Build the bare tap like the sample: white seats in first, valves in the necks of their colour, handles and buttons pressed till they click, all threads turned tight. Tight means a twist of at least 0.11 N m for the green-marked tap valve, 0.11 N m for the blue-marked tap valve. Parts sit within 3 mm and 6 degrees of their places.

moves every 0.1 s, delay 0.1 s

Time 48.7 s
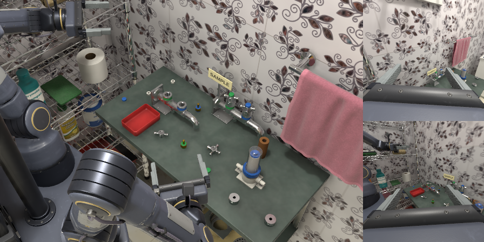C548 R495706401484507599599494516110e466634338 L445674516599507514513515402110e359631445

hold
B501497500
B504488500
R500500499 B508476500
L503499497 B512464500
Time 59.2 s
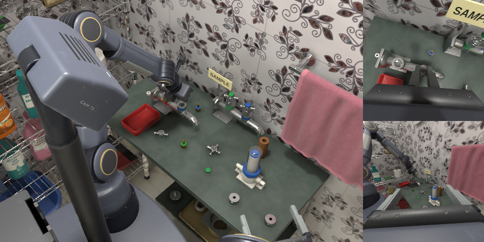C548 R548706363484507598599494516110e519634300 L501752502525589539584500445017e436644457

L499511499
L499508499
hold
hold
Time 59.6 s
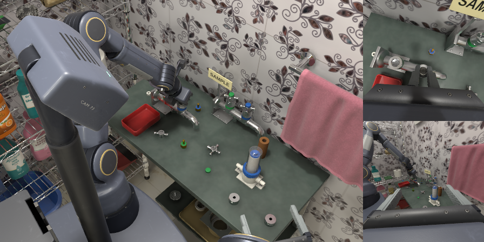C548 R548706363484507598599494516110e519634300 L501757502525589539584500445017e438646459

hold
L500499500500500500518
hold
hold
hold
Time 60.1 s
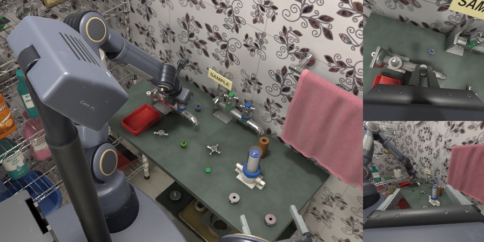C548 R548706363484507598599494516110e519634300 L501757502525589539584500445021e438646459

hold
hold
L497493501501500499500
L494483505503500498500
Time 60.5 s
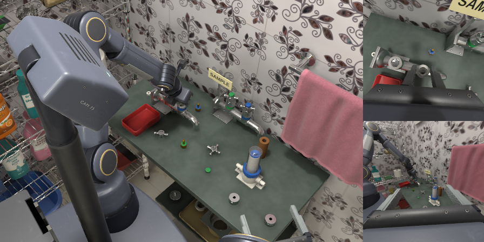C548 R548706362484507598599494516110e519634300 L501757502525589539584500445035e438646459

L489479510506501496500
L485482515510501494500
L482486517511502493500e485494490
L482489516510502493500e479500497
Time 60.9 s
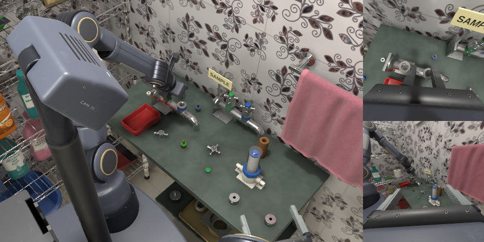C548 R548706362484507598598494516110e519634300 L497749507530583547583501444035e434642454

L480492517509502493500e473505502
L480492518509502494500
L478491521510502494500
L474492523510503493500e464514503
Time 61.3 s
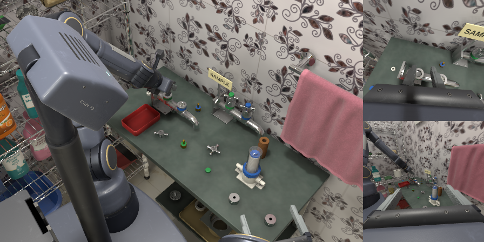C548 R548706363484507598598494516110e519634300 L489746515540573556581500442035e423643454

L470495525509503493500e460517503
L466500528507503495500
L464507529505503496500
L467521525502504499500
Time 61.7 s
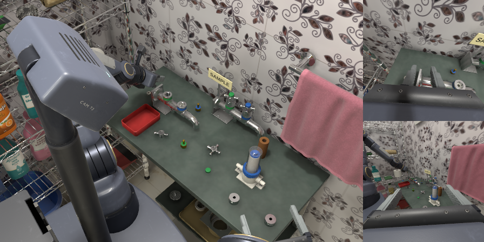C548 R548706362484507598598494516110e519634300 L475744527549560563578500438035e401655457

L474533519499504501500
L484541511496503503500
L491543504495503505500
L497535499496502504500
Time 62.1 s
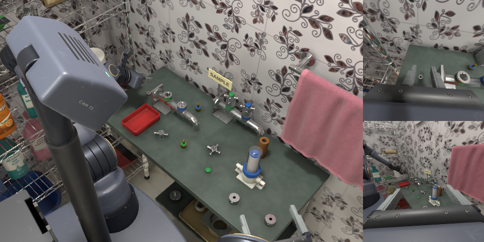C548 R548706363484507598598494516110e519634300 L466759535551563558575500434035e393670464

L499522498497501503500
hold
L500501499
hold
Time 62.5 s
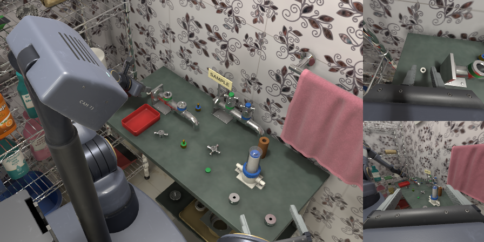C548 R548706363484507598599494516110e519634300 L465768535550567555574500432035e395672467

hold
L503508502
L506518505
L506520506
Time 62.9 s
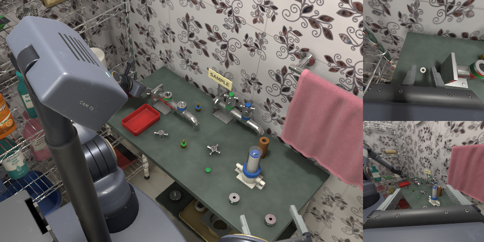C548 R548706362484507598599494516110e519634300 L466770535550567555574500433035e395673468

L504516505
L502508503
L501502500
hold
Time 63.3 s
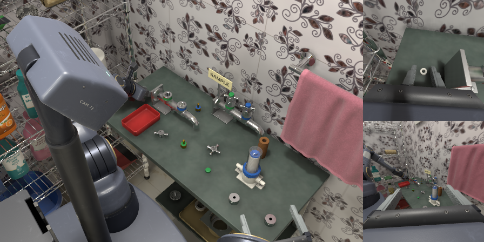C548 R548706363484507598599494516110e519634300 L468776538550567555574500433035e396680472

L500499499
L500499499500500500480
hold
hold
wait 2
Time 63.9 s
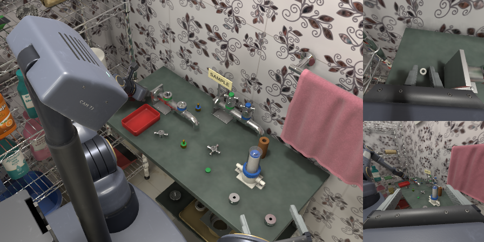C548 R548706363484507598599494516110e519634300 L468776537550567555574500433017e397680473

hold
L499497499
L499486499
L500472499
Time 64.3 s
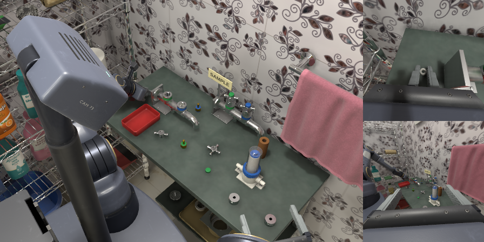C548 R548706363484507598599494516110e519634300 L468774537550567555574500433017e397678472

L502461497500499500500
L504455494
L510454489500499500500
L516458483500498500500
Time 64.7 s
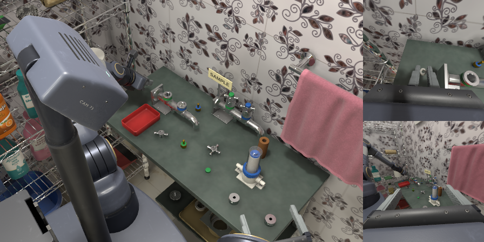C548 R548706363484507598599494516110e519634300 L470756535549567555575500434017e402661464

L523469475
L528481470500498500500
L531491466e533477490
L530499467500499500500
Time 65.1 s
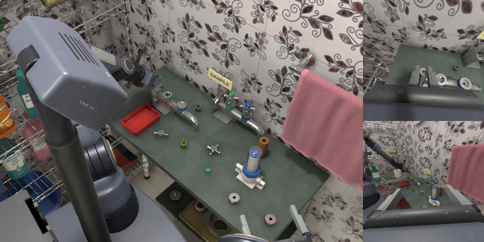C548 R548706363484507598599494516110e519634300 L480747525547567557577500436017e411651458

L521508476500499500500
L511514486500499500500
L504511494
hold
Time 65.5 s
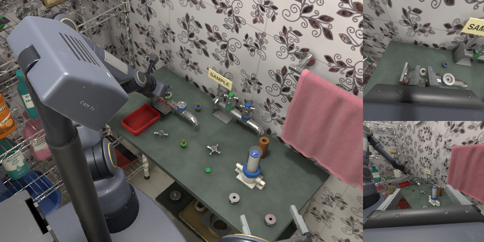C548 R548706363484507598599494516110e519634300 L488751516547567557577500437017e419648459

L499500499
hold
L499500500
L500504500
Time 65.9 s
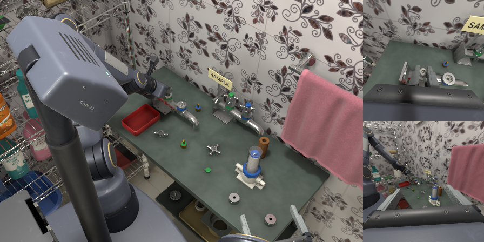C548 R548706363484507598599494516110e519634300 L488751516547567557577500437017e420649460

L500508500
L500510500
L499509499
L499505499
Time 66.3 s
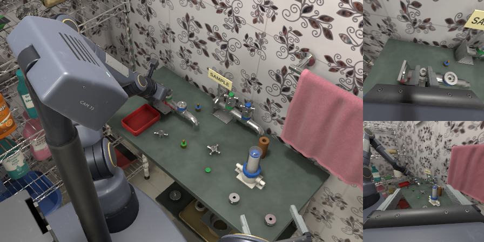C548 R548706363484507598599494516110e519634300 L488755516547567557577500437017e419651462

hold
hold
L500499499500500500524
hold
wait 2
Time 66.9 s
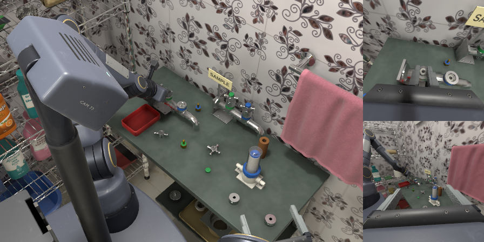C548 R548706363484507598599494516110e519634300 L488756516547567557577500437025e419653464

hold
hold
L500497500501499500500
L507490500501497499500
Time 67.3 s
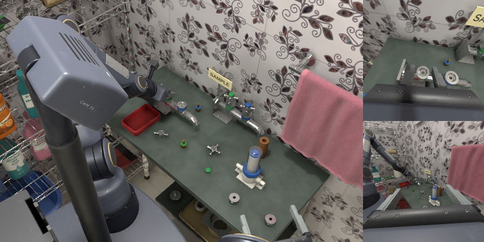C548 R548706363484507598599494516110e519634300 L488756516546567558578500437041e420652463

L516483500501494499500
L526489501499489500500
L532500501497486502500
L531508500493486504500
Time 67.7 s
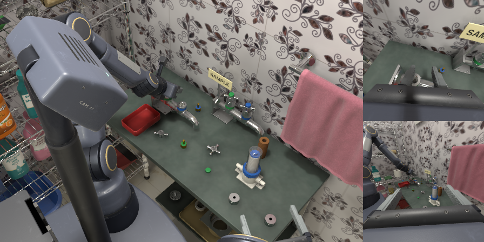C548 R548706362484507598599494516110e519634300 L497752516540567562585500447041e428649462

L527510498489487506500
L522510497487489506500
L519509496485491506500
L516509496484492506500
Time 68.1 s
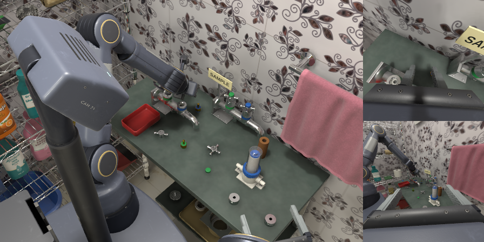C548 R548706363484507598599494516110e519634300 L508756516522580556593501463041e446650463

L514510495484493505500
L511511494483493505500
L510511495483493504500
L509512495483494504500
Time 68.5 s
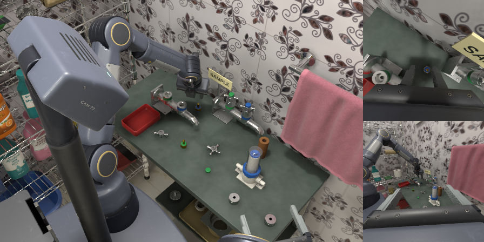C548 R548706362484507598599494516110e519634300 L515761514508594534597501474041e453658470

L505512495483495504500
L502511495486495503500
L500508496490496501500
L499504497494498500500
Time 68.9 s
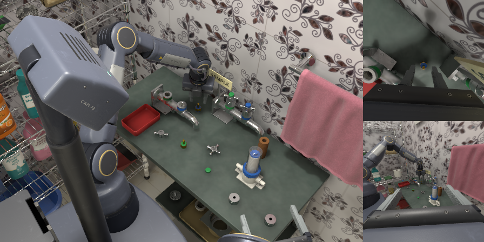C548 R548706363484507598599494516110e519634300 L516766512502599516598501480041e455665474

hold
hold
L500509500500499500500
L500519501500498500500
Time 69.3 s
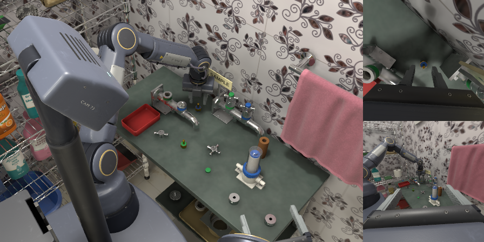C548 R548706362484507598599494516110e519634300 L516767512502599512598500482041e455667476

L500522502
L500519501501499500500
L500510501
hold
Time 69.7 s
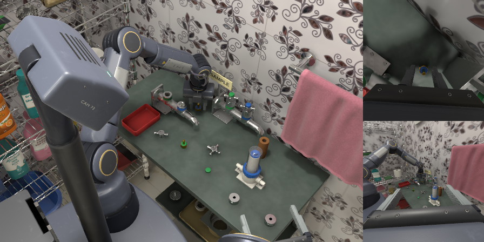C548 R548706363484507598599494516110e519634300 L516776513502599512599500484041e457672478

L499499500500500500500
L499499499
L499499499500500500478
hold
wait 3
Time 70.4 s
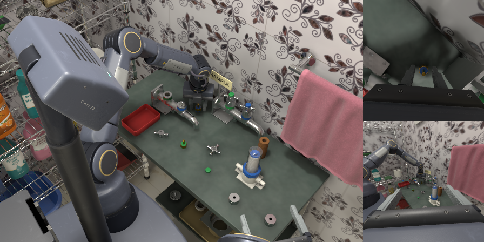C548 R548706363484507598599494516110e519634300 L516776513502599512599500484037e458672478

hold
L500497499
L499485499
L497470498500502500500
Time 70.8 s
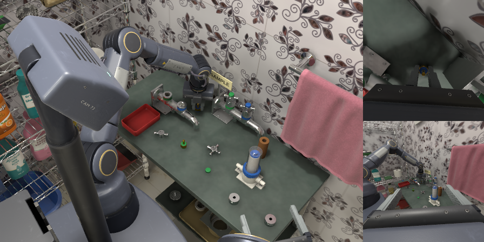C548 R548706363484507598599494516110e519634300 L516776513502599512599500484021e458672478

L491459494500504500500
L485455489500505500500
L481455485500505500500
L477459483500505500500
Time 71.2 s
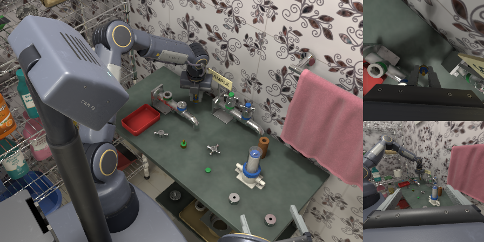C548 R548706363484507598598494516110e519634300 L512757510502599512598500478021e448658471

L474469481500505500500
L472481480500505500500
L482500487499504500500
L493514495499503500500
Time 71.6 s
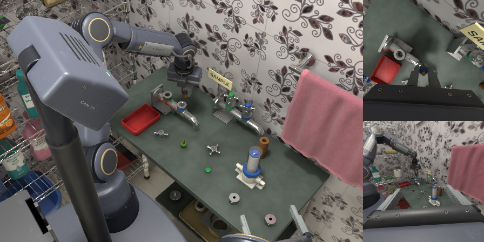C548 R548706362484507598598494516110e519634300 L501746502504599513596500471021e438650464

L498514499
L499505499500501500500
hold
hold
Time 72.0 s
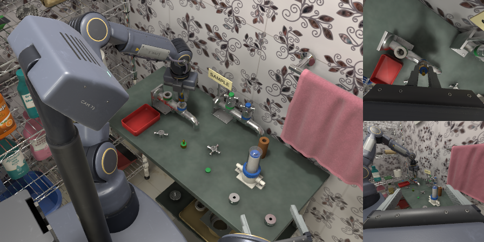C548 R548706363484507598598494516110e519634300 L501751502504599512595500469021e439651465

L499505500
L499510500
L499512500
L500510500
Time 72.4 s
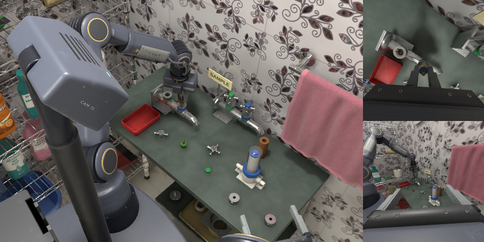C548 R548706363484507598599494516110e519634300 L500753502504599511595500468021e439652466

L500506499
hold
hold
L499501499500500500511
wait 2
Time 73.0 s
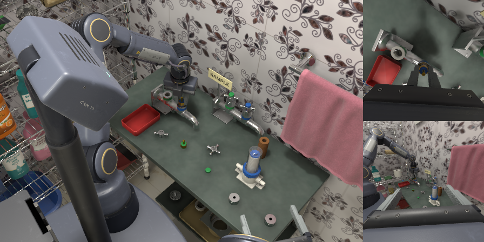C548 R548706362484507598599494516110e519634300 L500756502504599512595500468021e440653467

hold
hold
hold
L500499500500496500500
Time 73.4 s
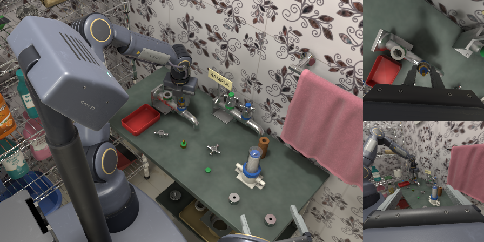C548 R548706363484507598599494516110e519634300 L500756502504599512595500468032e440653467

L500499500498489500500
L499499499497484501500
L499498499497483501500
L500498499498483500500
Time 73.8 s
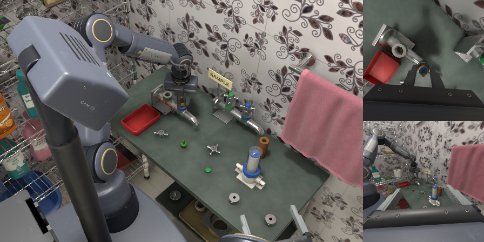C548 R548706363484507598599494516110e519634300 L500756502501600510598500483032e442653467

L499499499498483500500
L499499499497483500500
L499499499497483500500
L499500499498483499500
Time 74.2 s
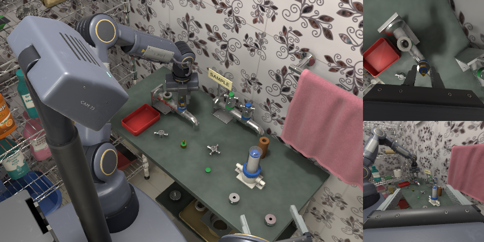C548 R548706363484507598599494516110e519634300 L500756502499600505599500511032e444654467

L499500499498483499500
L499499499497483499500
L500499499497483499500
L500500499498479499500
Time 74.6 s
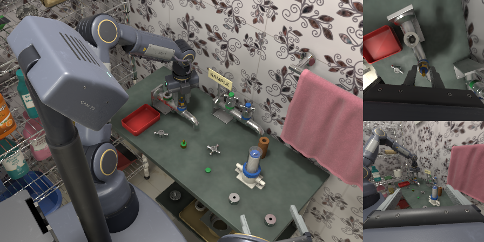C548 R548706363484507598599494516110e519634300 L500756501499600502594500533032e444654468

L499500499499472500500
L499499499500475500500
L500499500500488500500
L500499500500497500500
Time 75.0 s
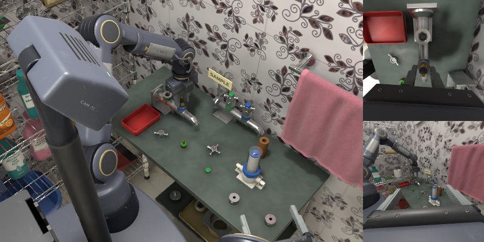C548 R548706363484507598599494516110e519634300 L500756501500600500576501564032e446653467

hold
L499499499
L499499499500500500486
hold
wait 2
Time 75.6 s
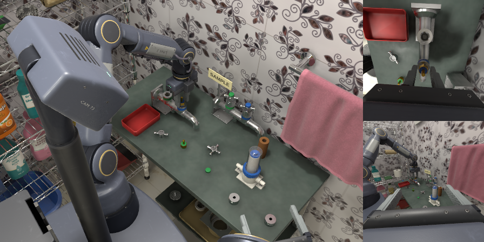C548 R548706363484507598599494516110e519634300 L500756501499600499574501567032e446653467

hold
hold
L500500500
L500501500
L500502500501512499500
